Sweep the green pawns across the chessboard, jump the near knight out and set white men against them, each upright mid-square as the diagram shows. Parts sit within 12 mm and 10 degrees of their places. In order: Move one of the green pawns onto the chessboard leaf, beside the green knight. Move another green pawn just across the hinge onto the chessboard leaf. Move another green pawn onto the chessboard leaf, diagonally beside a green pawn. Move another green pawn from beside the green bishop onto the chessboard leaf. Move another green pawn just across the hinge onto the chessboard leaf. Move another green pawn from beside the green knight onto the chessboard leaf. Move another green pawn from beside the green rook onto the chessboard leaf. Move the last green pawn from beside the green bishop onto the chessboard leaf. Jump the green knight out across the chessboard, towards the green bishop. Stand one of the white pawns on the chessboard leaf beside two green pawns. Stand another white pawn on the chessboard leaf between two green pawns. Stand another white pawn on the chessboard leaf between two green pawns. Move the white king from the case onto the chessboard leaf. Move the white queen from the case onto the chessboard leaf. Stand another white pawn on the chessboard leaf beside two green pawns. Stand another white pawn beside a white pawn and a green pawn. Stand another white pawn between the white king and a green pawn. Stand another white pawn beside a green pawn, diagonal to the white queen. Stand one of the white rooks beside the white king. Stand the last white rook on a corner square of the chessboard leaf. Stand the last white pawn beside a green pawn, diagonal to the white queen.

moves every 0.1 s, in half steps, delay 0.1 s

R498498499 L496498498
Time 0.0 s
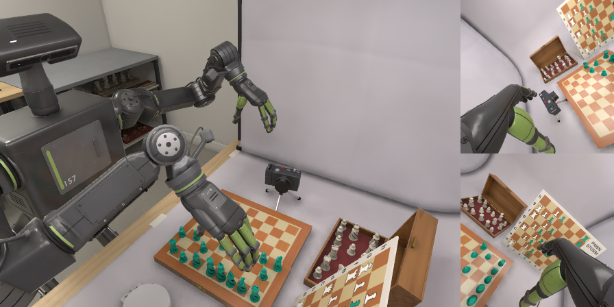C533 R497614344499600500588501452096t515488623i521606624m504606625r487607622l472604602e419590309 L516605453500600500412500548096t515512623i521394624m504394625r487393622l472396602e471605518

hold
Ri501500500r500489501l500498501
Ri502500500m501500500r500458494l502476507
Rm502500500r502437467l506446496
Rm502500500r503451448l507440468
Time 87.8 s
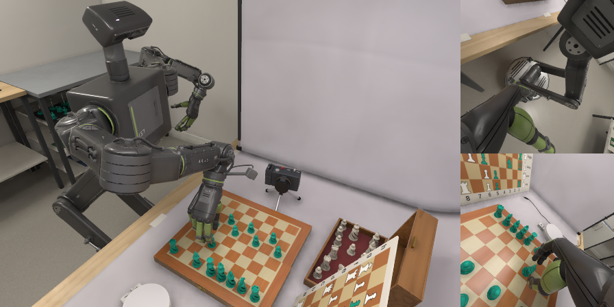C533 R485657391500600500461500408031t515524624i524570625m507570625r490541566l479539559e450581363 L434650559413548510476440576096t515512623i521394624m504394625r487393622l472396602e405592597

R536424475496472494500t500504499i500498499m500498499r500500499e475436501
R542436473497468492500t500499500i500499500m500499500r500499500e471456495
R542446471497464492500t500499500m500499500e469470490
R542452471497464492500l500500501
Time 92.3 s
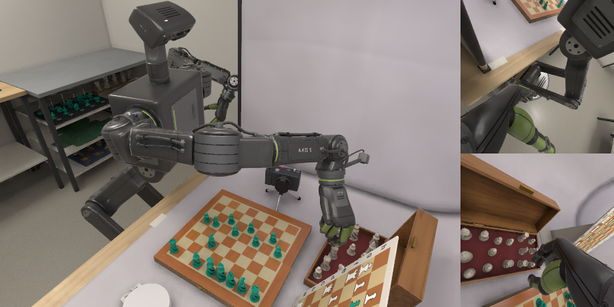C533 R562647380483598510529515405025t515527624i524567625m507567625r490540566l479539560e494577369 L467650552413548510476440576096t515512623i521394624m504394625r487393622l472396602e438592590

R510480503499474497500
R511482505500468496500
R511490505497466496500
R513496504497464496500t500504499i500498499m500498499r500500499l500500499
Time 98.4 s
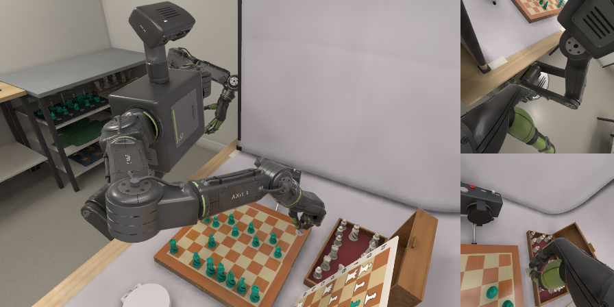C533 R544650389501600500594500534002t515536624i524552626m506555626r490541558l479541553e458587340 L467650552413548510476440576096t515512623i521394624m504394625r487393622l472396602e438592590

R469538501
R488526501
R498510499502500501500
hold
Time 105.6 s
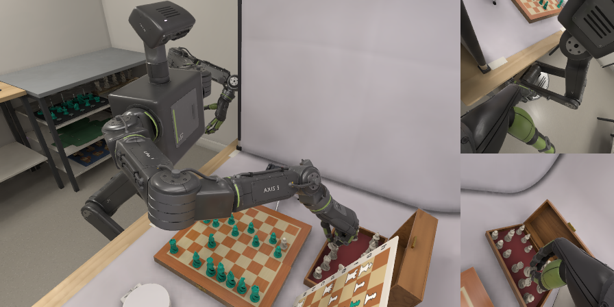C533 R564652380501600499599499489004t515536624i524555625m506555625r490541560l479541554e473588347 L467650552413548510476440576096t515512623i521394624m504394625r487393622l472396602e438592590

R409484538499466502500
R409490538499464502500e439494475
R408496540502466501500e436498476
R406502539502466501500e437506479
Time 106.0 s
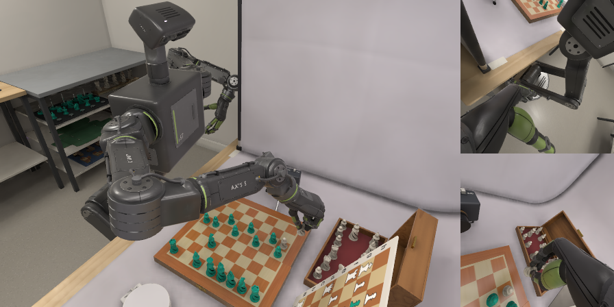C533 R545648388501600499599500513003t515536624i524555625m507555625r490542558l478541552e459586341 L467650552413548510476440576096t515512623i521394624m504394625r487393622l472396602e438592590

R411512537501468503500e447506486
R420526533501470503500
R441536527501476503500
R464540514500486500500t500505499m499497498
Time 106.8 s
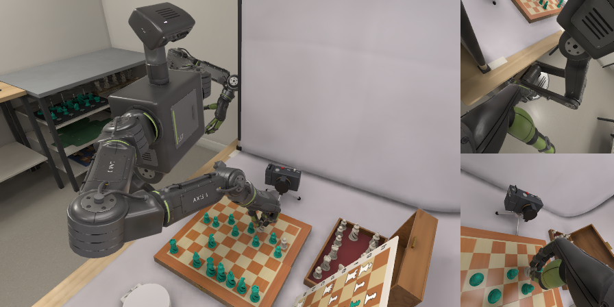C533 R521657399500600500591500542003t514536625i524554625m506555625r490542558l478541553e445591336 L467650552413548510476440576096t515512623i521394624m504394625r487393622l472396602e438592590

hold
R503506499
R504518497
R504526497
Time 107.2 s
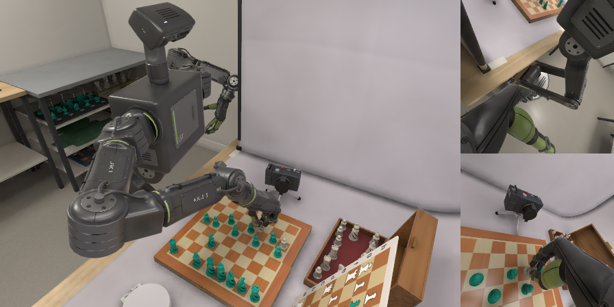C533 R521657399500600500591500542003t515536624i524555625m506555625r490542559l479541554e445591336 L467650552413548510476440576096t515512623i521394624m504394625r487393622l472396602e438592590

R504526497t501505499i499497499
R503522499
R501516498498500499500
R501508498t500502499i500498499m500499499
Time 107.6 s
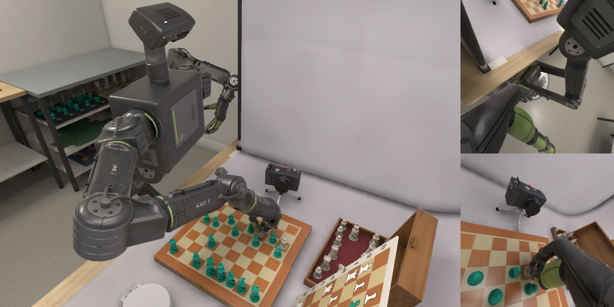C533 R521662398500600501591500542003t515536624i524555625m506555625r490542559l479541554e446593336 L467650552413548510476440576096t515512623i521394624m504394625r487393622l472396602e438592590

R501504498t500499500i501500500m500500501
Rt500498500i500502500m500502500
Rt500496500i500505500m500505500
Rt500491500i501510500m500511500r500499502l500499501
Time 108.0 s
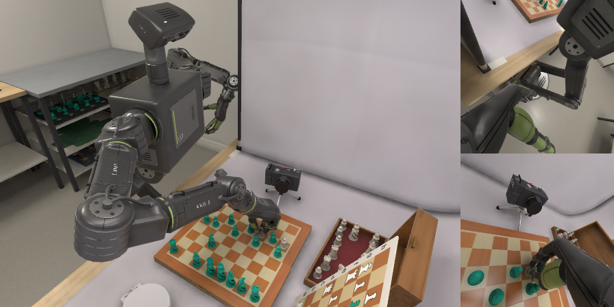C533 R521663398500600500591500542005t515535624i524555625m506555626r490542559l479541554e447594336 L467650552413548510476440576096t515512623i521394624m504394625r487393622l472396602e438592590

Rt500493500i500511500r500500502l500500502
Rt500497500i499506500r500500502l500500503
Ri499501500r500500502l500500503
hold
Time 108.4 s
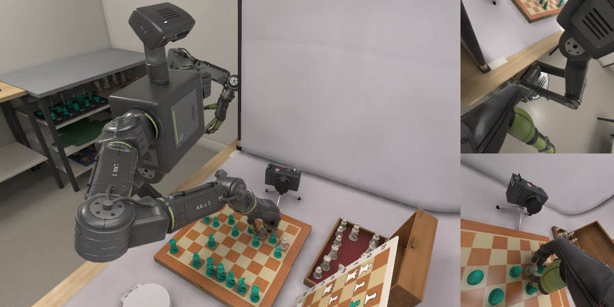C533 R521664398500600500591500542023t515528624i524566625m506565626r490542561l479540556e447594336 L467650552413548510476440576096t515512623i521394624m504394625r487393622l472396602e438592590

Rr499500502l500500502
hold
Rr500500502l500499501
hold
R504486497
R506460496500502500500r500499501l501500501
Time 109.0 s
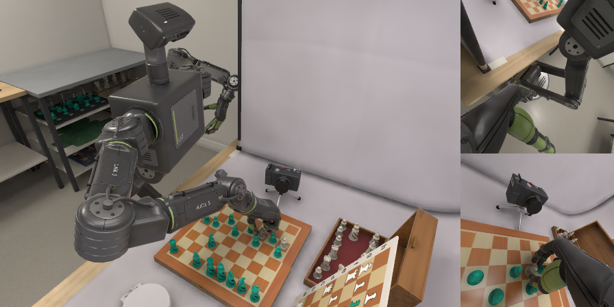C533 R521663398500600500591500542022t515528624i524565625m506566626r490542565l478539559e447594336 L467650552413548510476440576096t515512623i521394624m504394625r487393622l472396602e438592590

R526444492500510500500
R559442484500520500500r500499501e535468510
R587452475502528501500e555470515
R601468470502532501500e564480519
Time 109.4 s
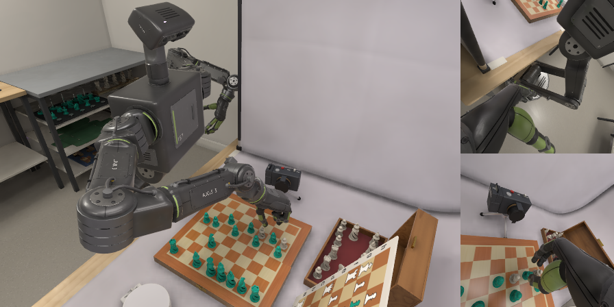C533 R530652396501600500595500533022t515528624i524565625m506566626r490540566l479539560e449589337 L467650552413548510476440576096t515512623i521394624m504394625r487393622l472396602e438592590

R606482469500534500500e570490525
R606490469500534500500e574492531
R606494469500536500500e576494536
R606500469500536500500e576502541
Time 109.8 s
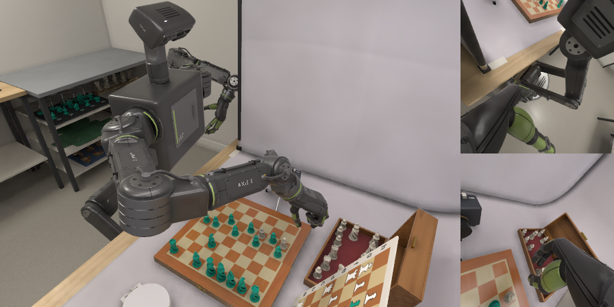C533 R552649389499600500600501508022t515528624i524565625m506566626r490540566l479539560e464586343 L467650552413548510476440576096t515512623i521394624m504394625r487393622l472396602e438592590

R604508468498536499500e574508544
R604514468499536497500e575512551
R601522469499534497500e574518558
R594532470498532499500e571524565
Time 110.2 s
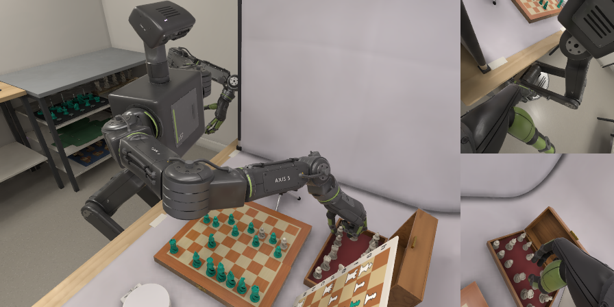C533 R575650383499600500598501482022t515528624i524565625m506566626r490540566l479539560e480587352 L467650552413548510476440576096t515512623i521394624m504394625r487393622l472396602e438591590

R576538476498526499500
R547544485499516497500
R525532490499508497500
R508518493
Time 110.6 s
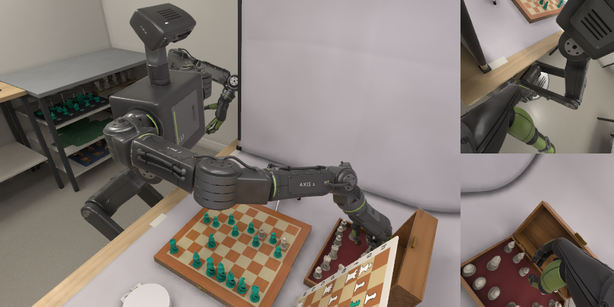C533 R589659379499600500594501466022t515528624i524565625m506566626r490540566l479539560e493593364 L467650552413548510476440576096t515512623i521394624m504394625r487393622l472396602e437593590

hold
hold
hold
hold
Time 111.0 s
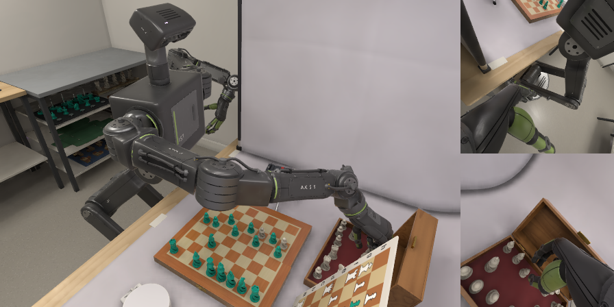C533 R589660379500600500594500466022t515528624i524565625m506566626r490540566l479539560e494594365 L467650552413548510476440576096t515512623i521394624m504394625r487393622l472396602e438593590

R498512499
R498524499
R498530499
R500528500
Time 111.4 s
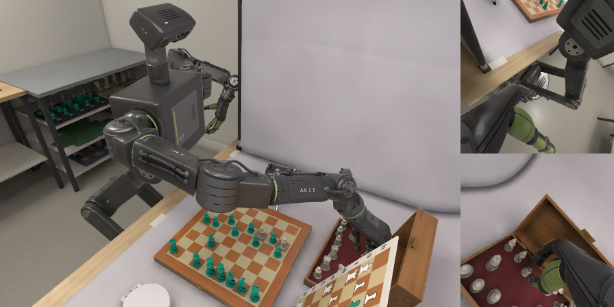C533 R589663379500600500594500466022t515528624i524565625m506566626r490540566l479539560e494596366 L467650552413548510476440576096t515512623i521394624m504394625r487393622l472396602e438593590

R500522500
R498516499
hold
hold
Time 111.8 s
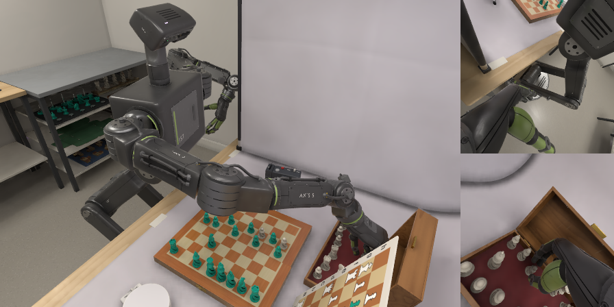C533 R589668379500600500594500466022t515528624i524565625m506566626r490540566l479539560e495599366 L467650552413548510476440576096t515512623i521394624m504394625r487393622l472396602e438593590

R499498497
Rt500505500i500496500m500494500
hold
Rt500505500i500496500m500494500
Rt500505500i500495500m500494500
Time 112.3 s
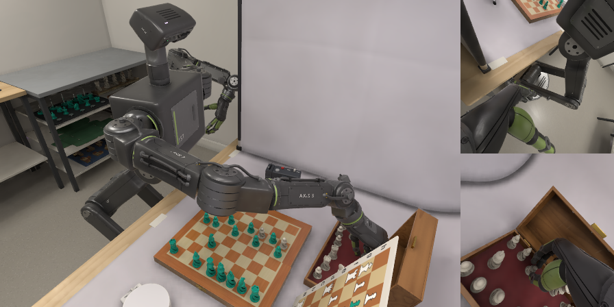C533 R589668379500600500594500466014t515532624i524562625m506561626r490540566l479539560e495599366 L467650552413548510476440576096t515512623i521394624m504394625r487393622l472396602e438593590

Rt500505500m500494500
Rt500505500i500495500m500494499
Rt500505500i500495500m500494499
Rt500502499i500499500m500498499
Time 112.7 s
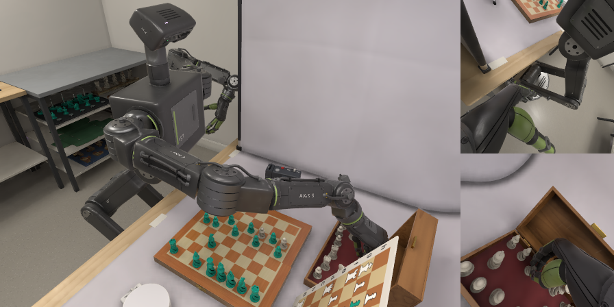C533 R589668379500600500594500466004t515536625i524557626m506555626r490540566l479539560e494599366 L467650552413548510476440576096t515512623i521394624m504394625r487393622l472396602e438593590

Rt501507497i499498499m500497498r500500499l500500499
Rt501509497r500500497l500500497
R499492497i499497498
R498478499t500507498m500496498r500500497l501500497
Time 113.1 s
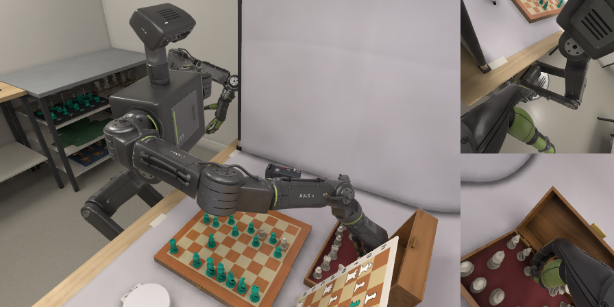C533 R589668379500600500594500466003t515538624i524558626m506554626r490540564l479540558e494599366 L467650552413548510476440576096t515512623i521394624m504394625r487393622l472396602e438593590

R490458502500496500500t500505498i499495498r500500497
R478442505500486500500t500503499i499496499m500498499l500500498
R464440510500476500500r500501498l500500498e469464463
R454450513500470500500l500501498e460468459
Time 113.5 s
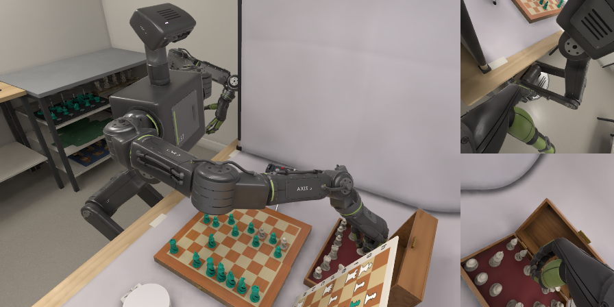C533 R586658380500600499596500472002t515538624i524558625m506554625r490540561l479540555e492595363 L467650552413548510476440576096t515512623i521394624m504394625r487393622l472396602e438593590

R449462518502466501500t500505499e457476460
R445474518502464501500t500506498i499496499m500498499r499501499e456486461
R449472518500464500500i499495499m500497499r499501498e458484467
R448480517500464500500t500506498l500501499
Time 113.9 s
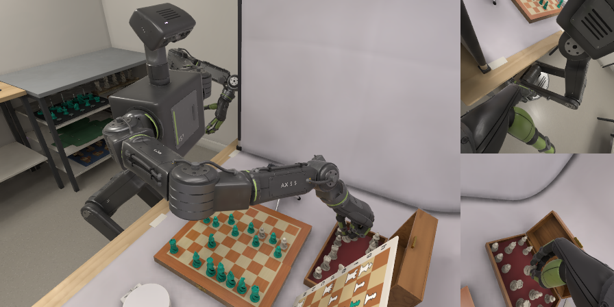C533 R575651384500600500600500497002t515538624i524558626m506554625r490541559l479541554e483589354 L467650552413548510476440576096t515512623i521394624m504394625r487393622l472396602e438593590

R448482517502464501500
R448486515502464501500
R448488515502464501500
R448488517500464500500
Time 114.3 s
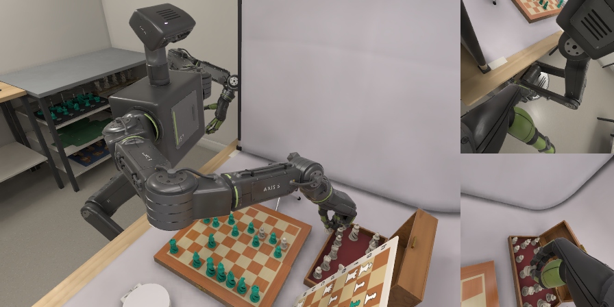C533 R564647388501600500597499524002t515538624i524557626m506553626r490542558l478541553e474588348 L467650552413548510476440576096t515512623i521394624m504394625r487393622l472396602e438593590

R449490518499466502500
R449492518501466503500
R449494518501464503500e473500487
R448494515500464500500
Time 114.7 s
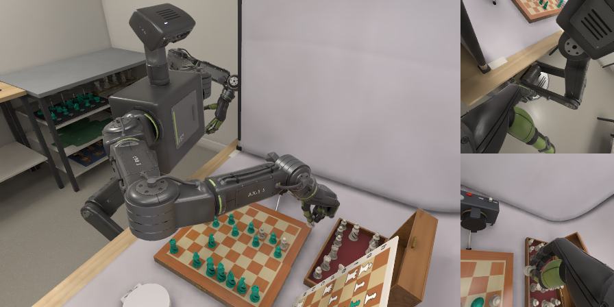C533 R553645392500600500588500548002t515538624i524557626m506553626r490542558l478542553e467589344 L467650552413548510476440576096t515512623i521394624m504394625r487393622l472396602e438593590

R448496515500464500500
R450498516502466501500
R449498518501466503500
R449498518499464502500
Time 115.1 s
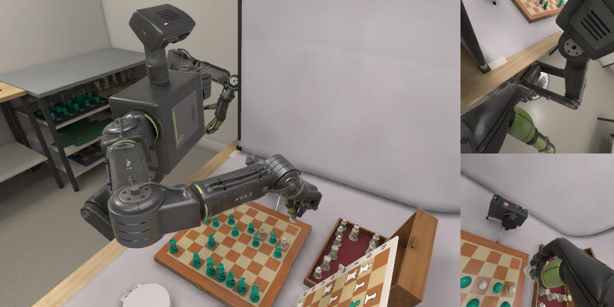C533 R542644395501600500572500569002t515538624i524557626m506553625r490542558l478542553e461591341 L467650552413548510476440576096t515512623i521394624m504394625r487393622l472396602e437593590

R450500516500464500500
R450502516500466500500
R448504517499464502500e487500496
R450504516499464502500
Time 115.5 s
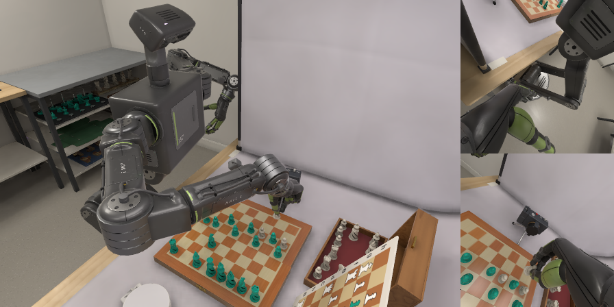C533 R531644399501600500552500586002t515538624i524557626m506553625r490542558l478542553e456593339 L467650552413548510476440576096t515512623i521394624m504394625r487393622l472396602e437593590

R450506516502464501500
R449508518502466501500
R450510516500466500500
R449516518499464502500
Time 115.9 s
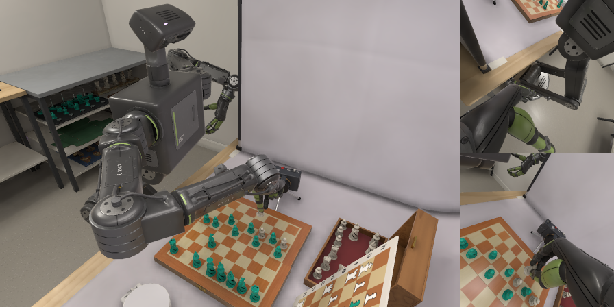C533 R519645403501600500527500596002t515538624i524557626m506553625r490542558l478542553e453594338 L467650552413548510476440576096t515512623i521394624m504394625r487393622l472396602e437593590

R449520518499464502500t499506499i499494498m500498499
R452528517499466502500
R461536512499472502500
R476542508500482500500e504510502
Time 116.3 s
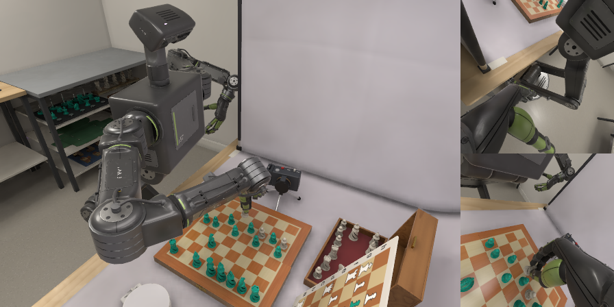C533 R509651407500600500502500600002t515538625i524557626m506554626r490542558l478542553e452597338 L467650552413548510476440576096t515512623i521394624m504394625r487393622l472396602e437593590

R489534504502492501500
R497518501
hold
R501498498500500500500
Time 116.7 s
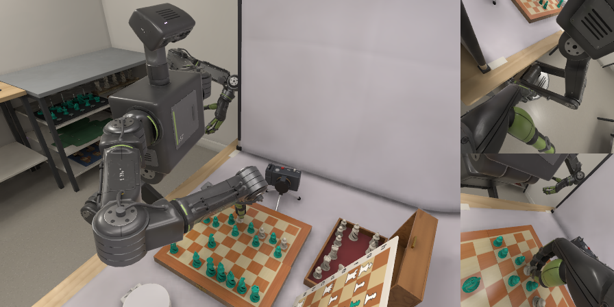C533 R506657408500600500496500600002t514538625i524557626m506554626r490542558l478542553e453599338 L467650552413548510476440576096t515512623i521394624m504394625r487393622l472396602e438593590

hold
R503506499
R505518498t501506498
R505526498
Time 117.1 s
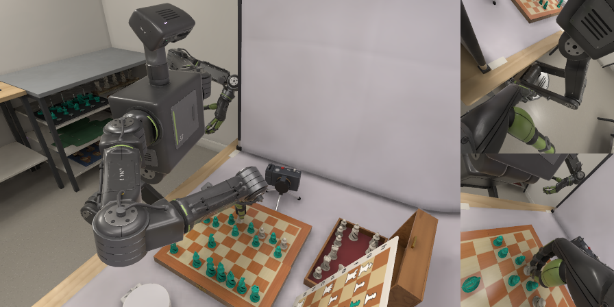C533 R506657408500600500496500600002t514538625i524557626m506554626r490542558l478542553e453599338 L467650552413548510476440576096t515512623i521394624m504394625r487393622l472396602e438593590

R504526500
R503520499
R501514498t501504499i499497499m500498499
R501508498t501502499i499498499m500499499
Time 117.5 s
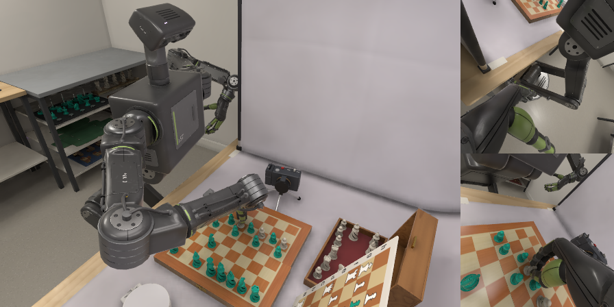C533 R507662408500600500496500600002t515538625i524557626m506554626r490542558l478542553e454601338 L467650552413548510476440576096t515512623i521394624m504394625r487393622l472396602e438593590

Rt499500500i500499500m500501500
Rt500498500i500502500m500503500
Rt500496500i500504500m500505500
Rt500490500i501511500m500512500r500500502l500500501
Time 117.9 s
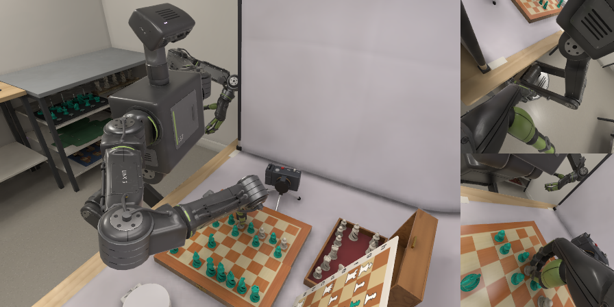C533 R507663408500600500496500600005t514536625i524558625m506555625r490542558l478542553e454602338 L467650552413548510476440576096t515512623i521394624m504394625r487393622l472396602e438593590

Ri500510500m500510500r500498503l500500503
Rt500495500i499504500m500506500r501497504l501498505
Rr500498504l501498504
Ri500498500r500500502l500500502
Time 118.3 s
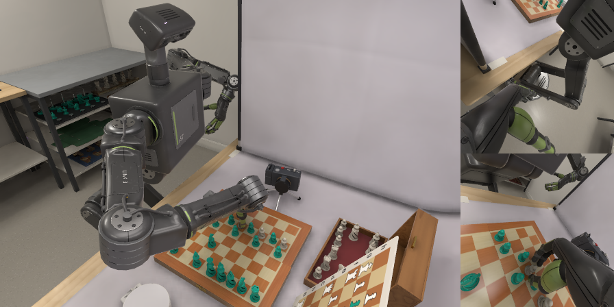C533 R507663408500600500496500600024t514528625i524567626m506566625r490539562l479540557e454602338 L467650552413548510476440576096t515512623i521394624m504394625r487393622l472396602e438593590

Rr500500502l500500502
Rr500500502
Rr500500502
Rr500501501
R501486498t500501500r500501501l500499500
R501460498
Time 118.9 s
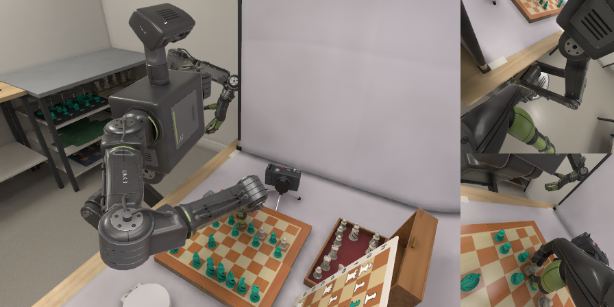C533 R507663408500600500496500600023t515528625i524565626m506566625r490539565l478540559e454602338 L467650552413548510476440576096t515512623i521394624m504394625r487393622l472396602e438593590

R514438498500504500500
R536428495500514500500e514468502
R563434493500522500500t500498500i500501500m500501500e529468509
R587450490500530500500e540478513
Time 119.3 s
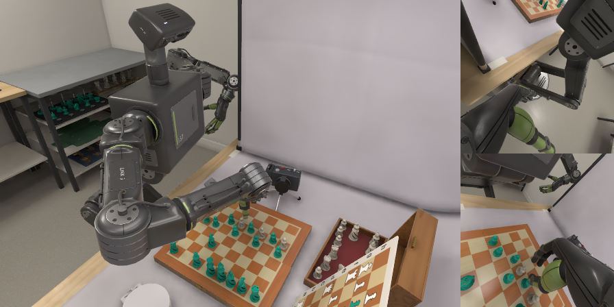C533 R510652408500600500501500600022t515528625i524565626m506566625r490540566l478539559e454597338 L467650552413548510476440576096t515512623i521394624m504394625r487393622l472396602e438593590

R597468491502534501500e545486517
R601482488500536500500e550484521
R599492487500536500500
R599492487501538498500
